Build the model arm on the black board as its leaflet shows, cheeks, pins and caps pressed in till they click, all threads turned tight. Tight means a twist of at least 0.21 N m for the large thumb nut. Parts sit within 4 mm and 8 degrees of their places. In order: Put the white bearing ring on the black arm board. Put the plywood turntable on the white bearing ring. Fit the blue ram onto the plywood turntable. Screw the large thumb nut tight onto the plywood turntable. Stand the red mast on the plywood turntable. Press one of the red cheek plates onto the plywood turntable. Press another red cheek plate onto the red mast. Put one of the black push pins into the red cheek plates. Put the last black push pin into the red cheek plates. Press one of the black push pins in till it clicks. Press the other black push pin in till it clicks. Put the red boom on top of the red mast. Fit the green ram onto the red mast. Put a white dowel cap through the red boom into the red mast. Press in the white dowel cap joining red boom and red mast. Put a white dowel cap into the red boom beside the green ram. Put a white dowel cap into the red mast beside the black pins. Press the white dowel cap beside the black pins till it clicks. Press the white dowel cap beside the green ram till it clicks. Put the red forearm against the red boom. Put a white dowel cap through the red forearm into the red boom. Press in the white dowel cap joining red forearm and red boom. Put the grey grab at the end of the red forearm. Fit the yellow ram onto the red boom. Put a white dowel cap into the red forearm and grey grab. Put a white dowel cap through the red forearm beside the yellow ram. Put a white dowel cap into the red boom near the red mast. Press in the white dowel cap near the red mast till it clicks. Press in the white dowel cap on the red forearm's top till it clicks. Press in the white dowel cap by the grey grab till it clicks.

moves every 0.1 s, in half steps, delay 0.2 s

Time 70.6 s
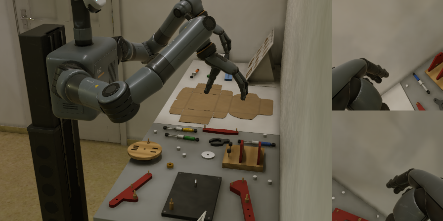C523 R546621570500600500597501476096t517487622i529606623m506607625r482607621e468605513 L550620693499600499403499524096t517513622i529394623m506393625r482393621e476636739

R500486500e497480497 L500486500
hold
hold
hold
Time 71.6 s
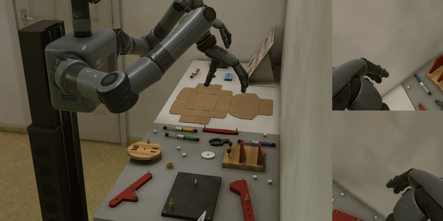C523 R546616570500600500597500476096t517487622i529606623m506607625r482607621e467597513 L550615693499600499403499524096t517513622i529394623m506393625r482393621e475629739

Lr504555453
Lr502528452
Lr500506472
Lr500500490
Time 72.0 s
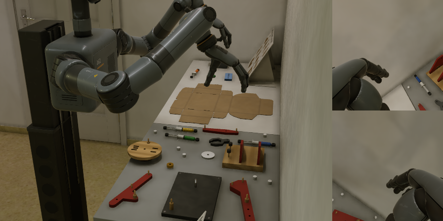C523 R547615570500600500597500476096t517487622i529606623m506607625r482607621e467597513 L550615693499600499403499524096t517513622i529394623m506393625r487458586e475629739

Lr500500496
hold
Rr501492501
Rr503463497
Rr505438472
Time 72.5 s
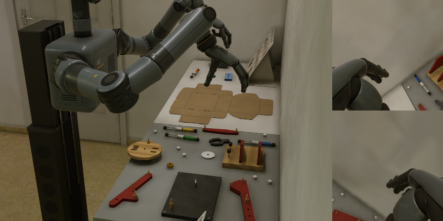C523 R547615570500600500597500476096t517487622i529606623m506607625r482607621e467597513 L550615693499600499403499524096t517513622i529394623m506393625r487460567e475629739

Rr504446451
Rr502472455
Rr500494475
Rr500499492
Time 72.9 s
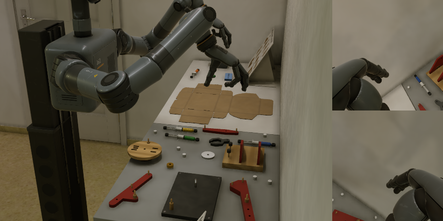C523 R547615570500600500597500476096t517487622i529606623m506607625r487546595e467597513 L550615693499600499403499524096t517513622i529394623m506393625r487460567e475629739

Rr500500495
R499502502502500501500r500500496
R497510510508500502500
R494522521518500503500r500500499
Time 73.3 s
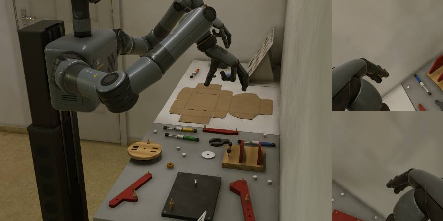C523 R547615570500600500597501476096t517487622i529606623m506607625r487540569e467598513 L550615693499600499403499524096t517513622i529394623m506393625r487460567e475629739

R489534536531500508500e494526494
R482544553546502514500e492534493
R474548565559506518500e485546489
R467542574572510524500e477558487
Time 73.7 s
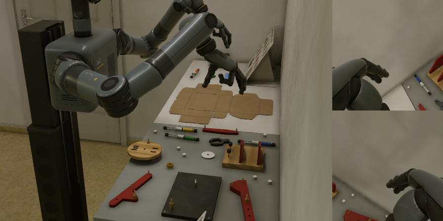C523 R545620576496599514597507477096t517487622i529606623m506607625r487540567e467601512 L550615693499600499403499524096t517513622i529394623m506393625r487460567e475629739

R463530579584518532500e471566487
R462516574596526542500e466570489
R470498562603534553500e457574489
R483480541608542563500e449576490
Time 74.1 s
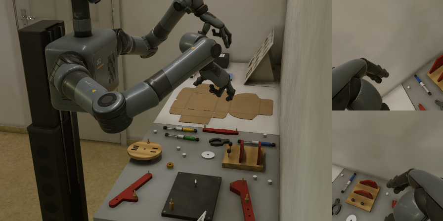C523 R536628596482569570589542481096t517487622i529606623m506607625r487540567e461617509 L550615693499600499403499524096t517513622i529394623m506393625r487460567e475629739

R501472511612550572500e439578494
R522472475611556582500e430574495
R539486441611558589500e427570500
R550514411610558592500e421566505
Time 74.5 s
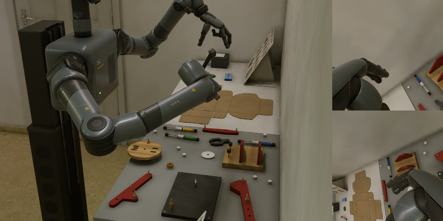C523 R535621603499488599553584510096t517487622i529606623m506607625r487540567e448633508 L550615693499600499403499524096t517513622i529394623m506393625r487460567e475629739

R554546387607558596500e420558509
R549578375603558594500e419552511
R535606373594554590500e421544511
R517624378587550585500e425534512
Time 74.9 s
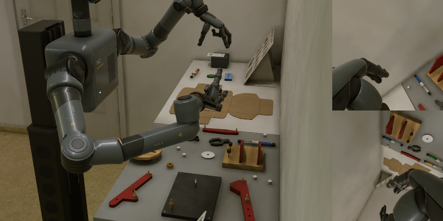C523 R548625581565445553509574567096t517487622i529606623m506607625r487540567e431645509 L550615693499600499403499524096t517513622i529394623m506393625r487460567e475629739

R498632393577546576500e431526514
R483630411565542566500e439520515
R475616432554536556500e448514513
R472594449543528543500e459510510
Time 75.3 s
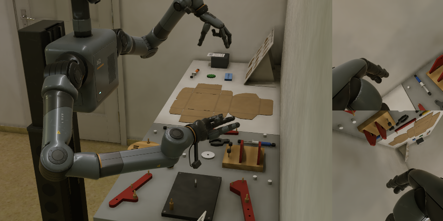C523 R552649556597477501506530595096t517487622i529606623m506607625r487540567e420649511 L550615693499600499403499524096t517513622i529394623m506393625r487460567e475629739

R476568468530522530500
R486538483516512517500
R494514494
R499504498501502502500
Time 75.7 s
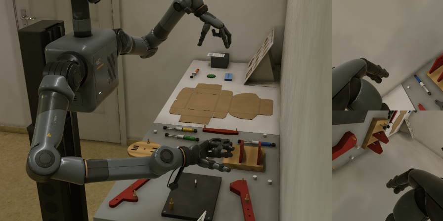C523 R546673544596516477523500597096t517487622i529606623m506607625r487540567e410652513 L550615693499600499403499524096t517513622i529394623m506393625r487460567e475629739

hold
hold
R499508529501498511500t500503501i500498501m500497500 L501504471500516500500e495482509
R498518560501498523500t500508502i499492501m500492500 L500508437500532500500e501474509
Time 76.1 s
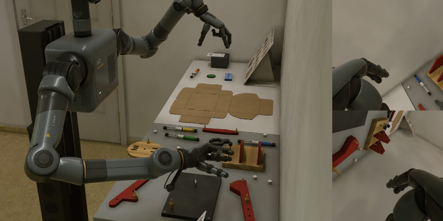C523 R546674543595518476524500597096t517487622i529606623m506607625r487540567e410652513 L550615693499600499403499524096t517513622i529394623m506393625r487460567e475629739

R497526585502498534500t500512502i499489501m500488500 L500514412500546500500
R498534602504496543500t500511501i499488500m500488500 L501520394500556500500
R497536606503496545500t500509500m500494500 L502522385500562500500
R496536608503496545500t500511501i500495501m500495500r500500499 L500520383498564499500
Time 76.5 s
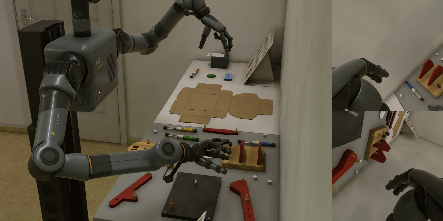C523 R545679558591536478523503597084t517497624i528596625m506597625r487540567e421646508 L550618678499600500413499549096t517513622i529394623m506393625r487460567e480624738

R496532610505494545500t500499500i500498500m500498500e604480509 L500520383498562499500
R497530610505494545500t500502499i500497500m500495500e606488524 L500520385498562499500
R497528612505492544500t500515499i499492500m500492500r500501499e603492538 L500520385496562499500
R498526615507492544500t500498499i500499500m500498500r500500501 L501520387498560499500
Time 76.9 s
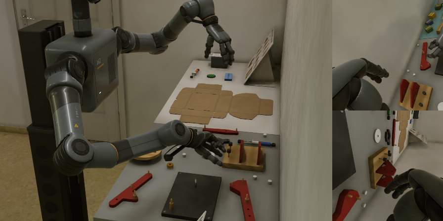C523 R544687579576562481519507598069t517505625i527590625m506591625r487540566e437642509 L550622656499600501440499580096t517513622i529394623m506393625r487460567e490623732

R498528615508492542500t500502500i500499500m500498500r500500501 L500516404498550499500
R498528615508492542500t500493500i500503500m500502500 L499512429498536499500
R498528615508492542500 L498506460498522499500
R499528613508492542500 L498502485
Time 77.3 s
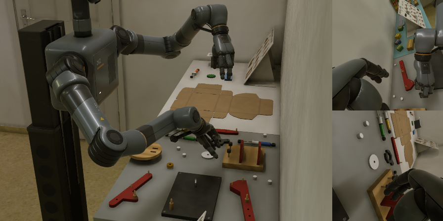C523 R543694604553584488511508599063t517508624i527586625m506587625r487540567e459642520 L550626633499600501479499598096t517513622i529394623m506393625r487460567e504625717

R499536611510492543500 L499500498498502499500
R500544601510492543500
R503548572510494536500
R502546542510494530500
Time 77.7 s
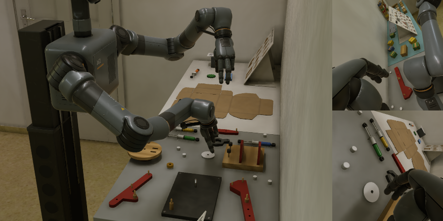C523 R542704633519598496502503600066t517505624i527588625m506588625r487540567e479641546 L550627627499600500489500599096t517513622i529394623m506393625r487460567e507625713

R500530519507496519500
R500514508
hold
hold
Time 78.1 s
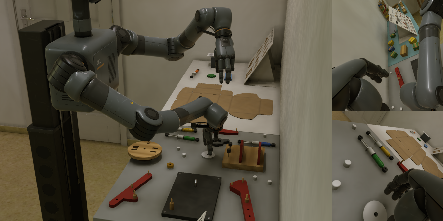C523 R541712642500600502497498600066t517505624i527588625m506588625r487540567e482642558 L550627627499600500489500599096t517513622i529394623m506393625r487460567e507625713

hold
hold
R496516499499500502500t500501500i500499500m500497500
R494530498t500503500m500498500
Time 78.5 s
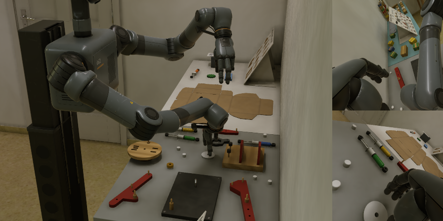C523 R541712642500600502497498600066t517505624i527588625m506588625r487540567e482642558 L550627627499600500489500599096t517513622i529394623m506393625r487460567e507625713

R496532499t501519499i499492500m500491499r500500498
R498524499500502500500t500503500i500497500m500498500r500501500
R500514500t500513499i500493500m500493499r500500499
Rt499493500i500502500m500503501r500500501
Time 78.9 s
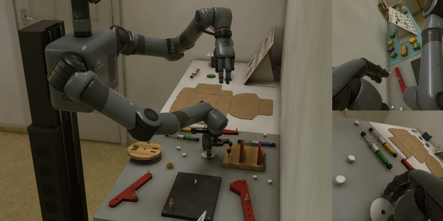C523 R540718641499600502498498600050t517516624i527583625m506582624r487540566e481645561 L550627627499600500489500599096t517513622i529394623m506393625r487460567e507625713

Rt499493500
Rt499491500 L500500500
Rt500501500i500498500m500497500
Rt500505500i500497500m500495500
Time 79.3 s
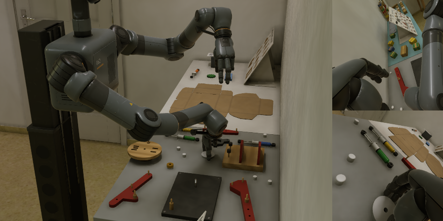C523 R540719642499600502498498600057t517511624i527584625m506584625r487540567e481645561 L550627627499600500489500599096t517513622i529394623m506393625r487460567e507625713

Rt500505500i500497500m500495500
Rt500505500i500496500m500494500
Ri500495500m500494500
Rt500499500i500495500m500499500
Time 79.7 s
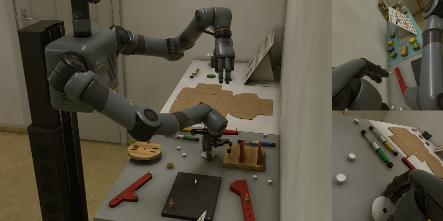C523 R540719641499600501498498600051t517512624i527581625m506579625r487540567e481645561 L550627627499600500489500599096t517513622i529394623m506393625r487460567e507625713

Ri499494500
R501504498t500503500i500498500m500497499
Rt501509499i500497499m500494498r500500498
Rt501514499i500494499m500492498r500500497
R501504498499500502500t501515498
Ri499493499m500492499r500500497
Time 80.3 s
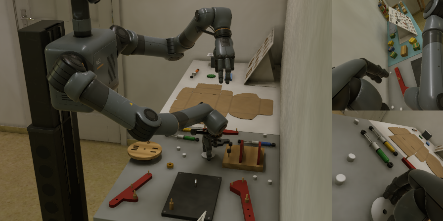C523 R540719641499600501498498600048t517512624i526577625m506576624r487540566e481645561 L550627627499600500489500599096t517513622i529394623m506393625r487460567e507625713

Rt501515499r500500497
R500504500500498500500
Rr500500497
hold
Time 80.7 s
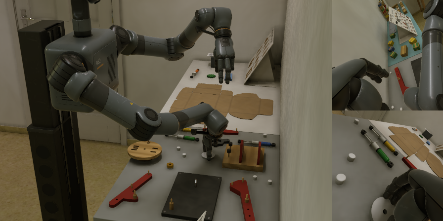C523 R541719641499600501498499600047t517512624i526576625m506575625r487540562e481644562 L550627627499600500489500599096t517513622i529394623m506393625r487460567e507625713

R500502500
Rt501515498r500501497
R500504500500500500500
hold
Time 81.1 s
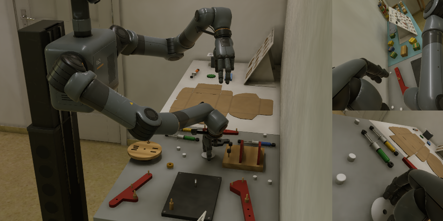C523 R541719641499600501498499600047t517512624i526576625m506575625r487541559e481644562 L550627627499600500489500599096t517513622i529394623m506393625r487460567e507625713

hold
R498500499r500502499
R498496499
R500494500
R500492500
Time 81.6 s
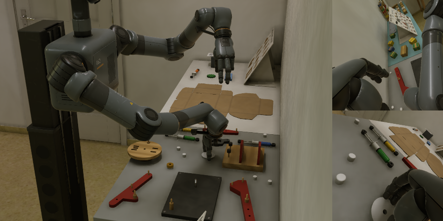C523 R540719641499600501498499600046t517513624i526576625m506575625r486542556e481644561 L550627627499600500489500599096t517513622i529394623m506393625r487460567e507625713

R501492498t500509499i500496499m500494498
R501484498t500510499i500494499m500493498r500499501
R500456492502508501500
R498434479504516501500t501509499i500496500m500495499
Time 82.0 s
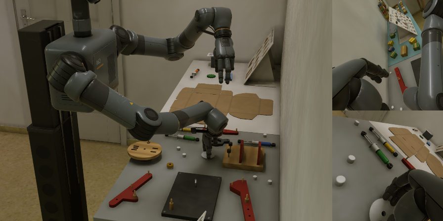C523 R540717641499600501498499600039t517517623i526573624m506572624r486543556e481644560 L550627627499600500489500599096t517513622i529394623m506393625r487460567e507625713

R492438439510532501500t501510499
R483450400512546502500t501512498i500496499m500495499
R469466382508552502500t501513498i500495499m500494499r500501499
R461476381502554501500t501514498
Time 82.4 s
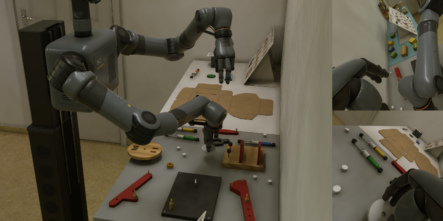C523 R540704632499600505517495598039t517517624i526572625m506572624r487542557e475643539 L550627628499600500489500599096t517513622i529394623m506393625r487460567e507625713

R456478384498554501500
R455474388493552502500m500493498
R458476385493552504500
R464486384494552505500
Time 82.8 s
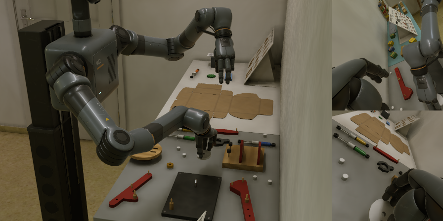C523 R531698606501600506555494584038t517518624i526572624m506572625r486543556e454644517 L550627627499600500489500599096t517513622i529394623m506393625r487460567e507625713

R474514400496548507500
R484540424498542508500
R492546458499524504500
R498540487498508501500
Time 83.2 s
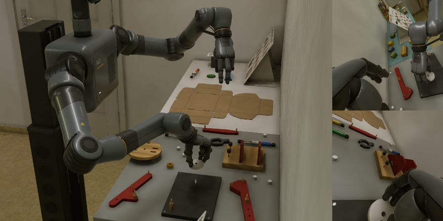C523 R524697583499600502582500558038t517518624i526572624m506572625r486543556e436643509 L550627627499600500489500599096t517513622i529394623m506393625r487460567e507625713

R501524498t502511498m500494498
R500512500500500500500t501509499i500497500m500495499
R498504499
Rm500496499
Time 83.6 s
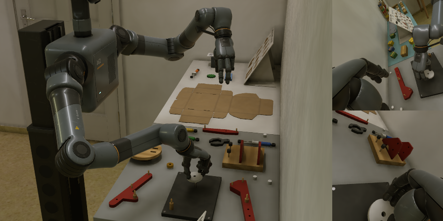C523 R524704580498600502586501552038t517517624i526572624m506572624r486543556e435646510 L550627627499600500489500599096t517513622i529394623m506393625r487460567e507625713

hold
L500500500
hold
R504498501496500505500
R508498502493500510500
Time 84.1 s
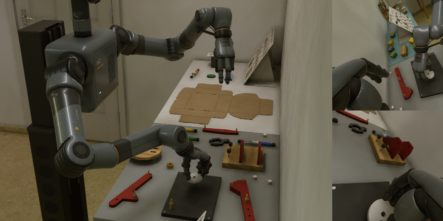C523 R523705580498600502586501552038t517517624i526572625m506572625r486543556e434646510 L550627627499600500489500599096t517513622i529394623m506393625r487460567e507625713

R507498504493500510500
R507498504495500511500
hold
hold
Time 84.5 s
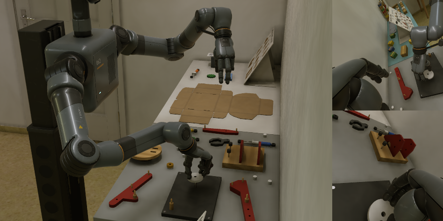C523 R525704580491600498585509552038t517517624i526572625m506572625r486543556e440645512 L550627627499600500489500599096t517513622i529394623m506393625r487460567e507625713

R500498500
hold
hold
hold
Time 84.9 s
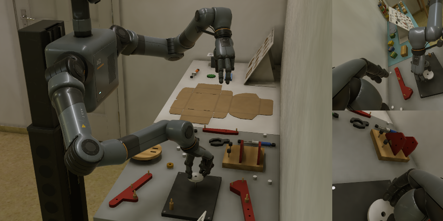C523 R525704580489599497585511552038t517517624i526572625m506572625r486543556e441645512 L550627627499600500489500599096t517513622i529394623m506393625r487460567e507625713

R500502500499500502500
R500504500
R500504500
R499504502
R498504501
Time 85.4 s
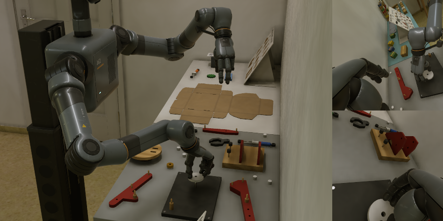C523 R525705580489599497585512552038t517517624i526572625m506572625r486543556e441645512 L550627627499600500489500599096t517513622i529394623m506393625r487460567e507625713

R498504499
R500504500
hold
hold
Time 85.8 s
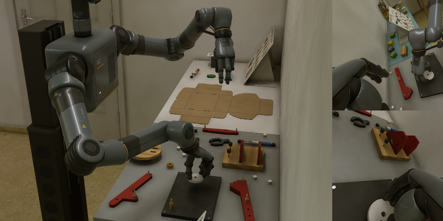C523 R525706580488599497585512552038t517517624i526572625m506572625r486543556e441645512 L550627627499600500489500599096t517513622i529394623m506393625r487460567e507625713

hold
R501502498
R501506498
R500510500
R500510500
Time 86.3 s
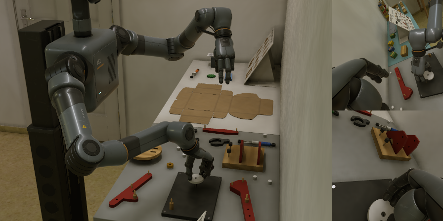C523 R525707580489599497585512552038t517517624i526572625m506572625r486543556e441646512 L550627627499600500489500599096t517513622i529394623m506393625r487460567e507625713

R498510499500502500500
R498512499
R500512500
R500512500
